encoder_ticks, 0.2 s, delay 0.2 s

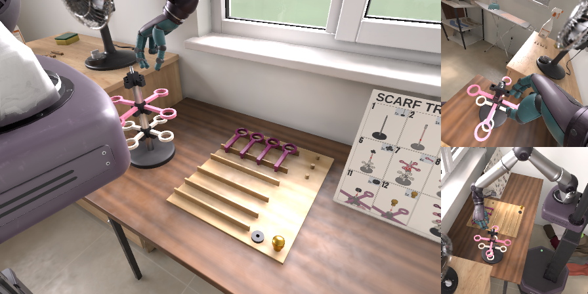R joints -27 56 1 80 -135 -64 79, 427 331 297, -31 -10 -94, -29 96 -1, 29, tips 15 25 124, 24 69 125, 6 69 125, -10 40 63, -22 39 59. Torso joints 892. Base. Camera 51 -325 563, 55 57 -61, 70 -71 -3
1744,2690,2055,2953,508,1325,2950,29,15,25,124,24,69,125,6,69,125,-10,40,63,-22,39,59,892,0,0,2048

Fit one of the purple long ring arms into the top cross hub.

1877,2797,2074,2947,547,1445,2739,29,15,25,125,24,69,125,6,69,125,-10,40,66,-21,39,59,892,0,0,2048
